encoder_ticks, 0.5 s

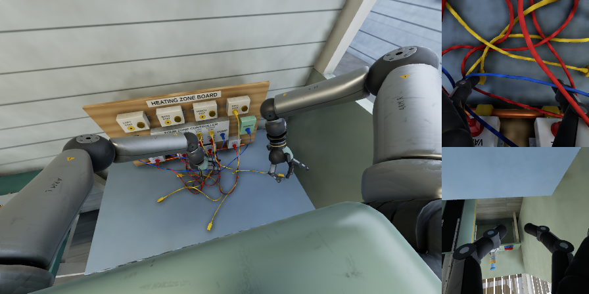R joints 104 44 -136 107 -79 25 -132, 328 -347 187, -57 -14 -81, 13 -99 8, 25, tips 0 -22 145, 23 102 129, 0 21 146, -23 103 129. L joints 75 7 -112 77 -56 -23 64, 545 -6 34, 25 -3 -97, 9 100 -1, 108, tips 0 65 145, 23 -103 129, 0 -61 147, -23 -108 124. Torso joints 857. Base. Camera 127 -19 775, 58 -15 -80, -24 -97 0
3236,2545,500,3269,1145,2329,541,25,0,-22,145,23,102,129,0,21,146,-23,103,129,2896,2127,769,2929,1410,1784,2778,108,0,65,145,23,-103,129,0,-61,147,-23,-108,124,857,0,0,2048

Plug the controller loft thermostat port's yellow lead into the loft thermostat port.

3236,2545,500,3268,1145,2329,540,25,0,-22,144,23,102,129,0,21,146,-23,103,129,2892,2122,771,2921,1411,1784,2775,114,0,65,145,23,-102,129,0,-66,146,-23,-111,118,857,0,0,2048
